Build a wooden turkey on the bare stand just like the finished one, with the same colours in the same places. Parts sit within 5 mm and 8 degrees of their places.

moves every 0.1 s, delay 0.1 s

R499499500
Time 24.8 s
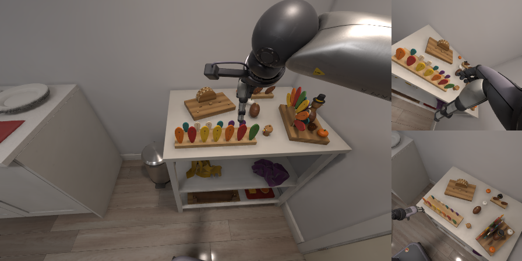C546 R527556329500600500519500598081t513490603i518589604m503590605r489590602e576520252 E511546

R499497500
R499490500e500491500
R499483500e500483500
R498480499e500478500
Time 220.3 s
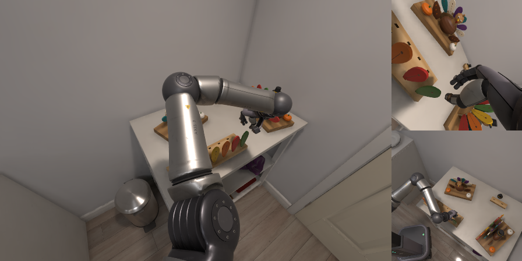C545 R554610369521597514446500584019t513524604i520555605m505555605r491534556e489548334 E422545

hold
hold
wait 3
R498499500
hold
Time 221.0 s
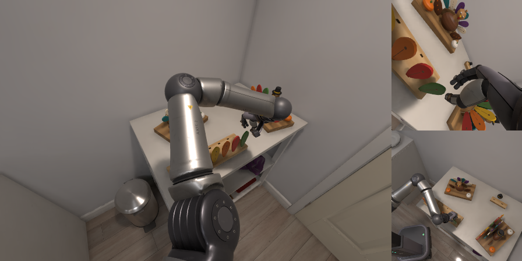C545 R555612369522597514447500585019t513524604i520555605m505555605r491534556e490549334 E422545

hold
hold
R499511500
R499522500500499500500
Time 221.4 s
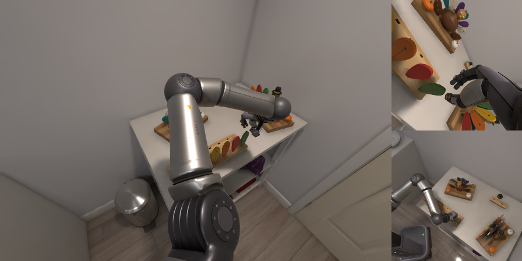C545 R555612369522597514447500585019t513524604i520555605m505555605r491534556e490549334 E422545

R499527500
R500522500
R499512500500500500500
R499505499
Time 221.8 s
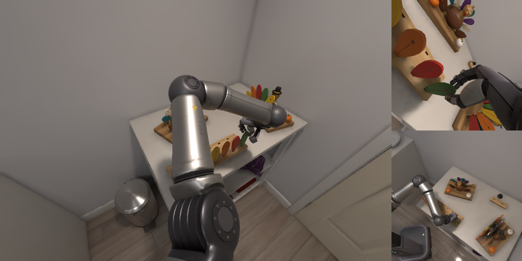C545 R555621369522597514446500584019t513524604i520555605m505555605r491534556e492551335 E422545

hold
hold
hold
Rt500504500i500496500m500496500
Rt500505500i500495500m500495500
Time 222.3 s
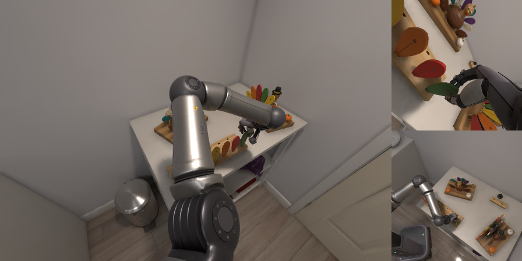C545 R555622369522597513446500584019t513524604i520555605m505555605r491534556e493551336 E422545

Ri500495500m500495500
Rt500504500i500495500m500495500
Rt500504500i500495500m500495500
Rt500504500i500495500m500495500
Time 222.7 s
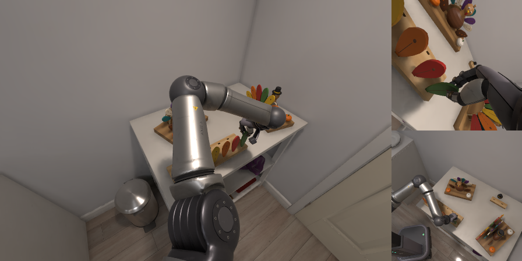C545 R555621369522597513446500584007t513529604i520549606m506548605r491534556e493551336 E422545

Rt500504500i500494500m500494500
Rt500504499i499498499m500498499
Rt501510496i499496497m499497497r500500498
Rt502516493i498494496m499495496
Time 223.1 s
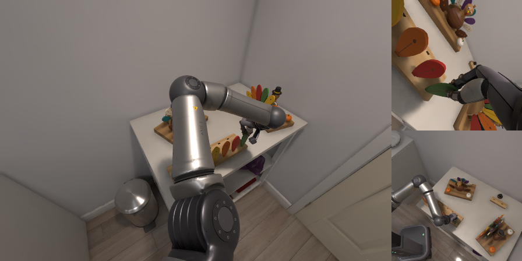C545 R555621369522597513446500584003t512530605i520545606m506545606r491534556e493551336 E422545

Rt502516493i498494496m499493496r500500497
Rt502516494i498492496m499492496
R499497499t502514495i498491497r500500498
R499488499r500500498
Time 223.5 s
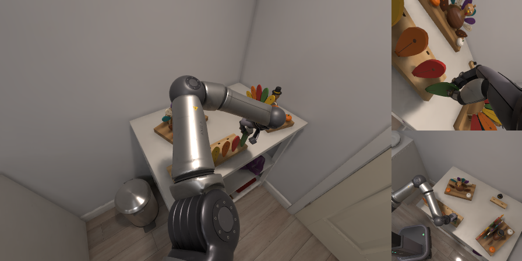C545 R555621369522597513446500584001t513532604i520546605m505545605r491534552e493551336 E422545

R498477500r500500498
R491466503500499500500
R483460508500498500500t501515495m501493497r500500498
R472457515500497500500
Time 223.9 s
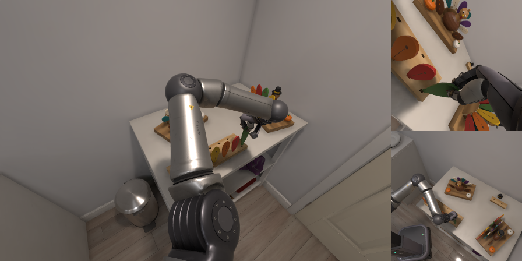C545 R553613370522597514446500584001t513532604i520546606m504545605r492534550e490549335 E422545

R463456521501496500500
R457457524501496500500r500501498
R455458525501496500500e470491484
R453460526500495501500e473493485
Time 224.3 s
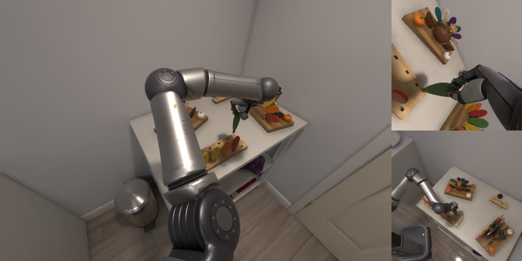C545 R541598378521597515442500582001t512532604i520546606m506546605r491534548e481544330 E422545

R452462526500495501500e476495486
R451465528501494501500t502515494m498492496r500501499e479496487
R450468528501494500500
R448471529501494500500
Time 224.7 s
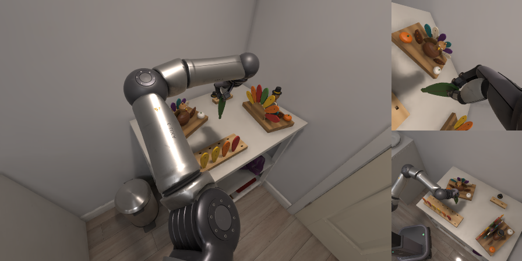C545 R526587386520597516438500578001t512532604i520546606m506546605r491535547e472542324 E422545

R447474529501494500500
R446478530501494501500e490502495
R445482531501494501500e493505499
R445487532501494501500e495508501
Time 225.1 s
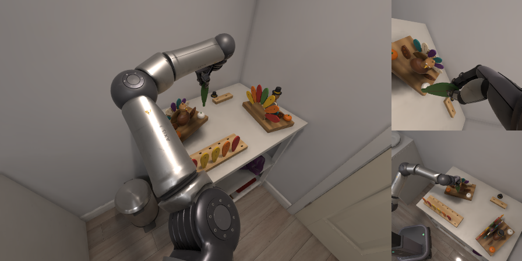C545 R508578397518597518432499574001t512532604i520546606m505546605r491536546e467541321 E422545

R444493532501494500500e498509504
R444500531501495501500e500511507
R444506531501495501500e502514510
R447516530501495501500e503518511
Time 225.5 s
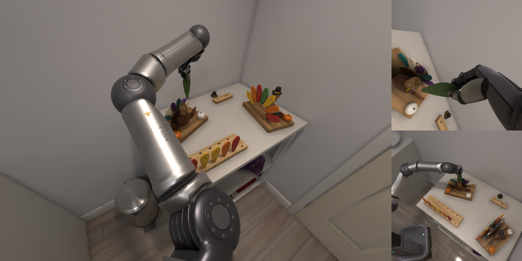C545 R488575409517597520427499569001t512532604i520546606m505545605r491536546e465544322 E422545

R451526528501495500500e504520513
R461537522501496500500e501523511
R472543515501497501500e498525509
R484541507501498501500
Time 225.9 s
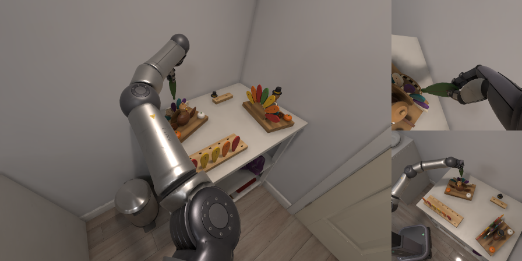C545 R471583419516597521424498564001t512532604i520546606m505545605r491536546e466551325 E422545

R494533502
R499519500
hold
hold
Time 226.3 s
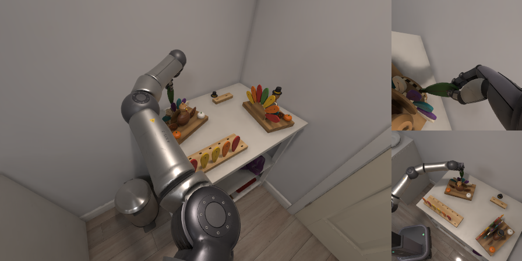C545 R467596421514597522422497563001t512532604i520546606m505545605r491536546e465557326 E422545

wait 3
R501499498
hold
R501498498
hold
hold
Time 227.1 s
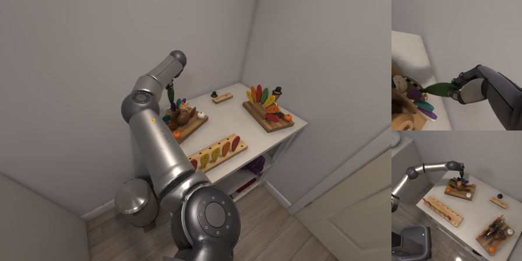C545 R467596421514597522422497563001t512532604i520546606m505545605r491536546e464557327 E422545

R500499498
Rt501514494r500501500
R500500498500499500500
R500502499501497499500
R500504499502497499500
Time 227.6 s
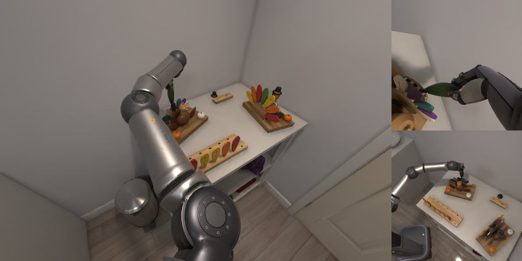C545 R467596421514596522422497563001t512532604i520546606m505545605r491536546e464557326 E422545

R500505499
R500505498501499500500
R500505498
R500506499
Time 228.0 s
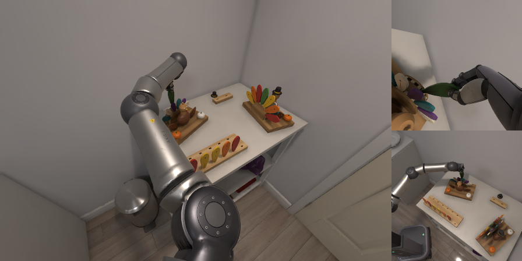C545 R467598421515596524421497561001t512532604i520546606m505545605r491537546e464557326 E422545

R500508499
R501512500
R501513500
R500510499
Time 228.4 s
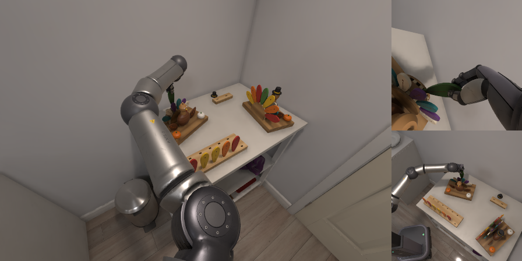C545 R467601421514596524420497560001t512532604i519545605m505545605r491537546e464558327 E422545

R500505498
hold
hold
hold
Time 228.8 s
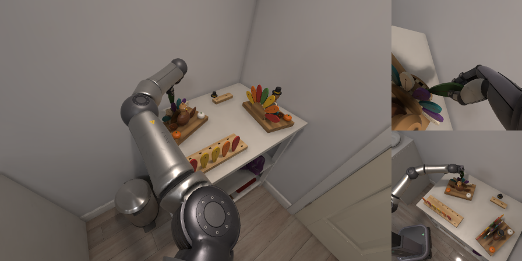C545 R467603421514596524420497560001t512532604i519545605m505545605r491537546e463559327 E422545

R500496499
R501491498
R500491498
R500493498
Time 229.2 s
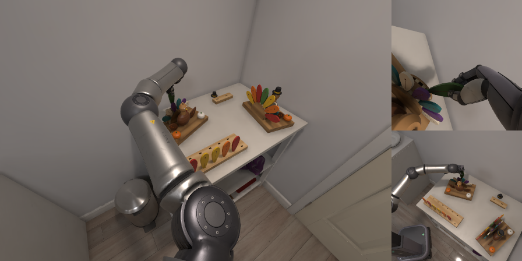C545 R467602421514596524420497560001t512532604i519545605m505545605r491537546e464558326 E422545

hold
hold
hold
R500501499502501501500
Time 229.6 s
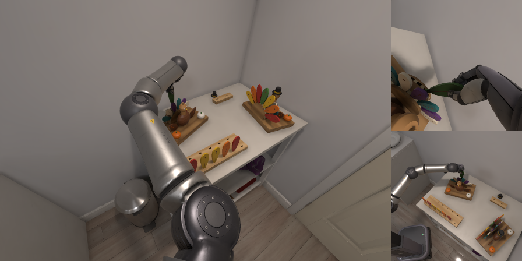C545 R467601421514596524420497560001t512532604i519545605m505545605r491537546e464558326 E422545

R500502498503501501500
R499503498
R500502498502500500500
R500502499
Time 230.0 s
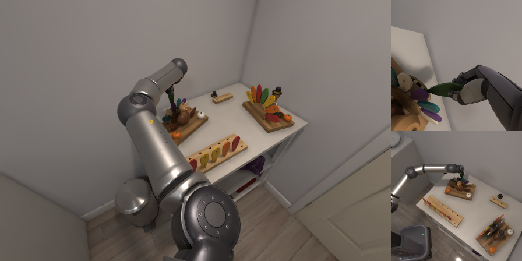C545 R467602421514595526421495561001t512532604i519545605m505545605r491537546e462558325 E422545

R500502499
R500503499
R500504499e500506502
R501503499
